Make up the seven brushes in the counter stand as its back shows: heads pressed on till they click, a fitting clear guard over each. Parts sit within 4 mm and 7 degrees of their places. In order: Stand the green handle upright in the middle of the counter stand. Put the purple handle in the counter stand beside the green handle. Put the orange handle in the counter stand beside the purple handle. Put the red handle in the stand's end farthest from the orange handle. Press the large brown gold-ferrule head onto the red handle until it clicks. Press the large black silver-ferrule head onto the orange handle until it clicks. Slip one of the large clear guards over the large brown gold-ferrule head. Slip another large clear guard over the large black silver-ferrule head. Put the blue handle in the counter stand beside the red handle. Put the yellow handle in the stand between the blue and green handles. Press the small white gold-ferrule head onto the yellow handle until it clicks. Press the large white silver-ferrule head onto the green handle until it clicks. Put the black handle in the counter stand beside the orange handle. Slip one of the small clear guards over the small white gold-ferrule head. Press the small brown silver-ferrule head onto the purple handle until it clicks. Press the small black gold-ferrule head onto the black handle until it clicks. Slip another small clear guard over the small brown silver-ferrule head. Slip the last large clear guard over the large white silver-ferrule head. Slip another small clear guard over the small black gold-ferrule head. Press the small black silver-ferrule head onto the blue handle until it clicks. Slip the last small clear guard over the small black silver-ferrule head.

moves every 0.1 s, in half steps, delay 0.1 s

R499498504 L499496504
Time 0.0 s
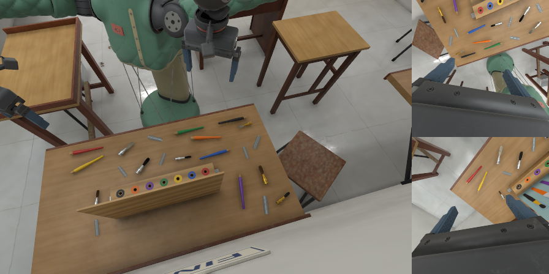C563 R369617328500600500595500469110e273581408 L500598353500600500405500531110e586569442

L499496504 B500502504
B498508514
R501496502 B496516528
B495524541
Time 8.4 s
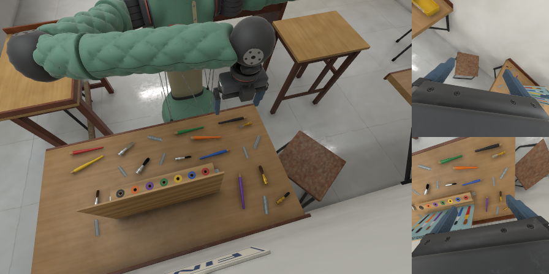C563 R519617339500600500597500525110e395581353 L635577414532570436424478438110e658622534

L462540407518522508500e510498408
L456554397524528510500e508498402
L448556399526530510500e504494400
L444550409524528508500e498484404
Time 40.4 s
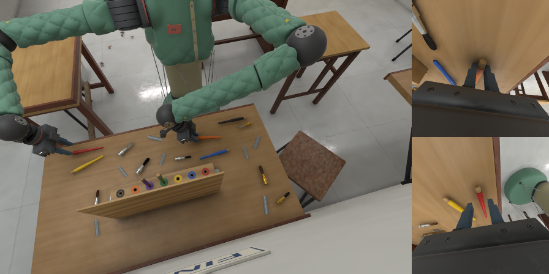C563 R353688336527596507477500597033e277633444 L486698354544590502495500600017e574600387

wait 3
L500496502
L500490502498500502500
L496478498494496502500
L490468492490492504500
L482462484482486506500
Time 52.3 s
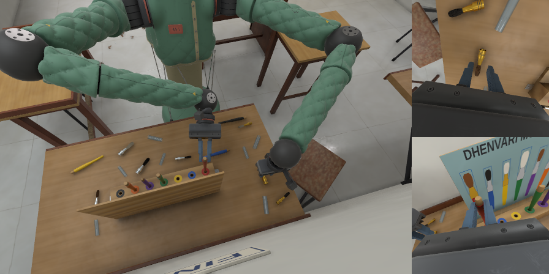C563 R496658311499531405400500501016e386579355 L556689309500600500402500481030e623619416

R498498502 L498498502
R498504502e508508496 L498502502
R498516502e514512494 L498512502
R498528502 L498528500500498500500
R498538502 L498538500
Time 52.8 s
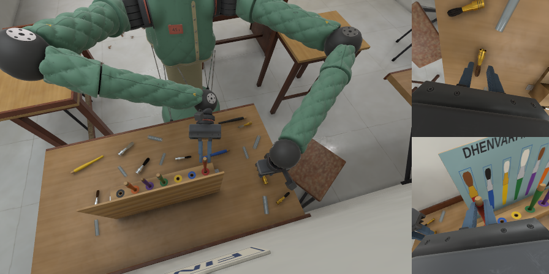C563 R496660311499531405400500500016e387579355 L556691309500600500402500481030e623620416

R498544502 L498540500
R498534502 L500528500
R498520502 L498512502
R498504502 L498500504
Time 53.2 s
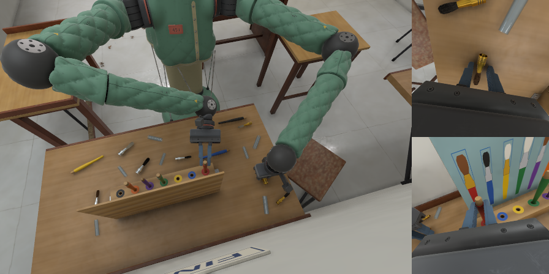C563 R496668311499531405400500501016e389585352 L556699309500600500402500480030e623625416

R498500502
hold
L498498500
L498498500500500500470
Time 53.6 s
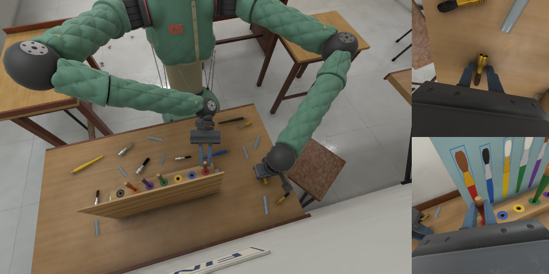C563 R496669311499531405400500500016e389585352 L556699309500600500402500480030e623625416

hold
hold
hold
hold
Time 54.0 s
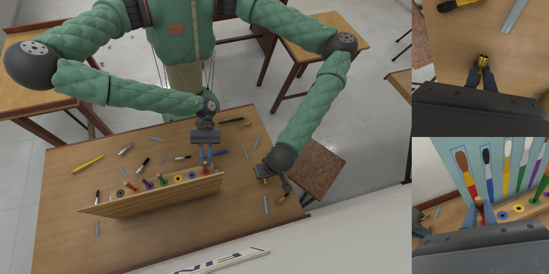C563 R496669311499531405400500500016e389585352 L556700309500600500402500480013e623625416

hold
hold
hold
R498498502500500500500
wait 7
R498496502500500500517
hold
hold
hold
hold
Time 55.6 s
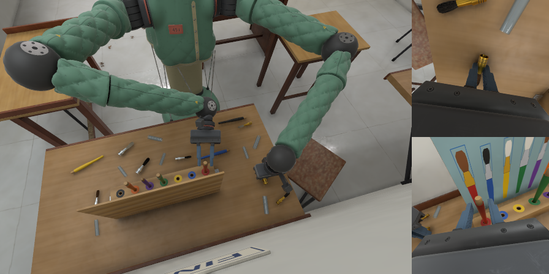C563 R496669311499531405400499500033e389585352 L556700309500600500402500480013e623625416

R496498504 L498494502
R496500508 L496488502500502498500
R494502522502500498500 L494478502500506494500
R489502534506500498500 L490468502500510490500
R473504540514502494500 L484464502500518484500
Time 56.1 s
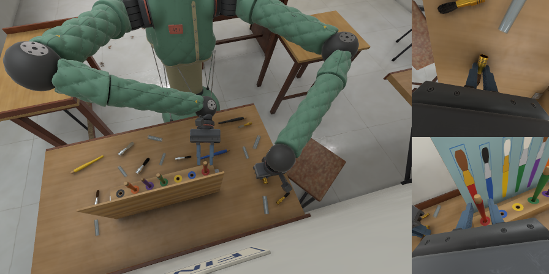C563 R496670313500531405400500500033e389586352 L556698309501600500402501482013e622624415

R459508541522506492497 L478464502500526480500
R445512531528508489500 L474468504500530478500
R438512523532510487500e422516513 L476468504500530476500e463470469
R432512515534510487500e414514520 L476472504502530476500
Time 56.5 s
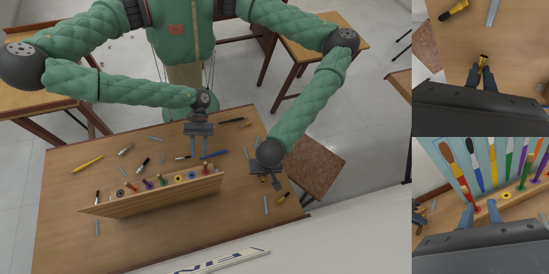C563 R488672321498545411400505504030e379587353 L552691310514599498401514500013e618618412

R430508511534510489500 L474470504502530476500
R426508505534512489500 L474470506502530474500
R426510503534512489500 L474468506504528474500
R422510499534514489500 L474470508504528476500
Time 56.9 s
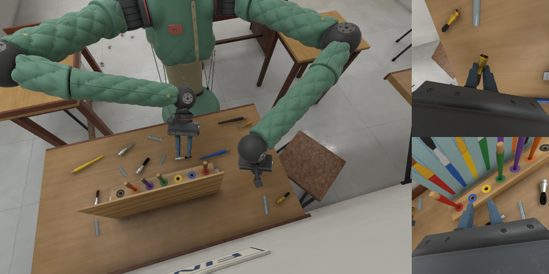C563 R473674323497565424402511514030e359589359 L547685310531595494408532521013e612610408

R420510497534514491500e421518535 L472470506504530476500
R422510495532514493500 L474472508506530476500
R426510493532514493500 L472470508506528476500
R426514493534516493500 L474470508506526474500e454468475
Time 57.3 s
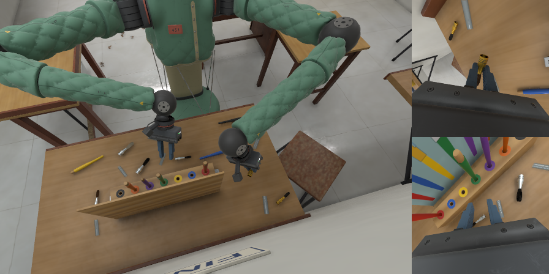C563 R456677322495582443405513527030e340593367 L541679311546588488422547541013e605603404

R428514493532516493500 L472470508506526474500
R430516495532516495500 L472470510508526474500
R434520497532516497500 L472472510508526474500
R440524499532516497500e478520512 L470472509508526474500
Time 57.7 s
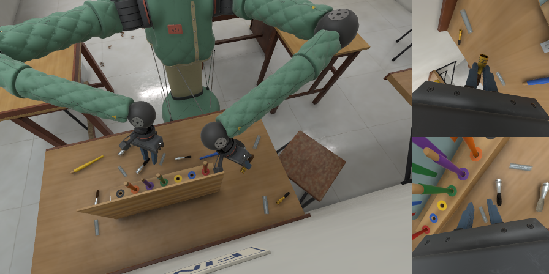C563 R440681320494594465409509541030e326598375 L535674313559578482442557558013e597595400

R448526499528514498500 L470472509508526474500
R462522501520512500500 L470472509510526472500
R478520502512506500500 L470472509510524472500e446470481
R492512502 L470472509510524474500e444470481
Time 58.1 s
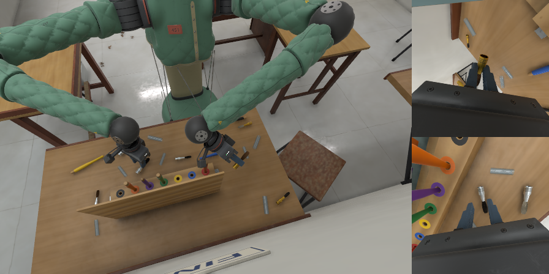C563 R429687320493599486414501551030e321602379 L528668314570567473467563570013e588588397

L470474509510524474500
L472476508510524472500
L470476507510522472500
L470474505509522470500
